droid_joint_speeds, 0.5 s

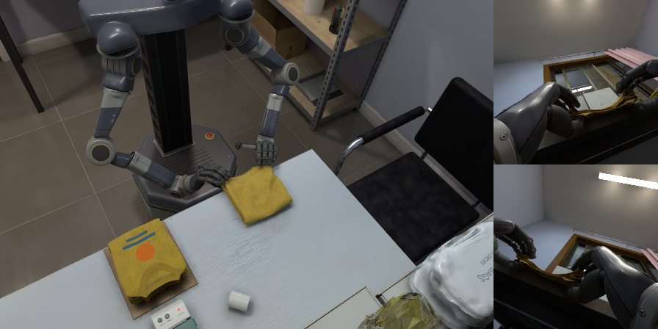R joints 48 41 -119 67 -126 -84 160, 509 -60 11, 85 49 18, -21 1 98, 31, tips 15 24 124, 21 70 126, 4 71 125, -12 70 122, -28 72 110. L joints 56 43 -120 74 -129 -73 169, 512 70 11, 82 -57 6, 7 0 -100, 23, tips 16 -31 123, 21 -67 124, 4 -70 124, -12 -67 122, -27 -69 109. Torso joints 380. Base. Camera 1111 -437 1070, -48 36 -80, 52 85 7

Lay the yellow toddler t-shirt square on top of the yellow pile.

[0.00, 0.00, 0.00, 0.00, 0.00, 0.00, 0.00, 0.77, 0.000, 0.004, -0.002, 0.000, -0.010, -0.002, 0.000, -0.010, 0.000, 0.000, -0.011, 0.000, 0.000, -0.009, 0.000, 0.00, 0.00, 0.00, 0.00, 0.00, 0.00, 0.00, 0.91, 0.000, -0.004, -0.001, 0.000, 0.005, -0.002, 0.000, 0.004, 0.000, 0.000, 0.008, 0.000, 0.000, 0.008, 0.000, 0.000, 0.000, 0.000, 0.000]
